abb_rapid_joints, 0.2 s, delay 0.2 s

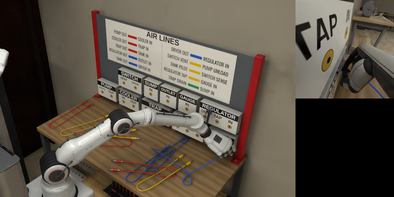R joints 29 57 54 -49 40 87, 826 -480 59, 47 -1 -88, -1 -100 0, 0, tips 21 50 154, 26 78 155, 9 64 89, -14 61 79, -31 60 72. Torso joints 438. Base. Camera -510 -989 1251, 66 53 -53, 62 -78 0
MoveAbsJ [28.7,56.9,53.9,-49.1,39.8,87.1], vmax, fine, tool0;
g_MoveTo 0.0;
Set_thumb [20.8,49.8,153.6];
Set_index [26.2,78.3,155.2];
Set_middle [9.1,63.7,89.3];
Set_ring [-14.4,60.6,79.4];
Set_little [-31.1,59.5,72.4];
Set_torso [438.2];
Set_base [0.0,0.0,0.0];

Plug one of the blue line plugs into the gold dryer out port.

MoveAbsJ [28.8,56.8,53.8,-48.9,39.9,86.5], vmax, fine, tool0;
Set_thumb [20.2,49.1,153.7];
Set_index [26.3,78.4,155.3];
Set_middle [9.1,63.8,89.4];
Set_ring [-14.8,60.8,79.2];
Set_little [-30.2,58.9,72.9];
Set_base [-0.1,0.1,0.0];
